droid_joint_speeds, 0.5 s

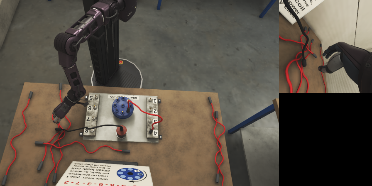R joints 12 101 -85 89 25 -55 131, 104 -713 948, -35 -37 -86, 13 -93 35, 34, tips 12 16 105, 20 63 106, 5 62 105, -8 33 56, -18 33 50. Torso joints 769. Base. Camera 597 -858 2069, -16 42 -90, 86 51 8

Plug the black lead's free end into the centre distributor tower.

[-0.05, -0.54, -0.02, -0.86, 0.23, 0.29, -0.35, 0.58, 0.000, 0.000, 0.000, 0.000, 0.000, 0.000, 0.000, 0.000, 0.000, 0.000, 0.000, 0.000, 0.000, 0.000, 0.000, 0.000, 0.000, 0.000, 0.000]
